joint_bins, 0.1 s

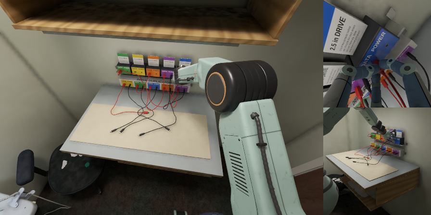R joints -19 44 79 -91 15 -80, 753 205 1029, 79 3 -61, -61 -2 -79, 3, tips 0 -2 140, 13 5 145, -12 4 144. Torso joints 306. Base. Head 8 50. Camera 45 221 1554, 64 9 -76, 14 -99 0

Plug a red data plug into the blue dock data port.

128 127 130 125 128 132 12 128 128 129 128 128 128 128 128 128 128 128 128 128 128 128
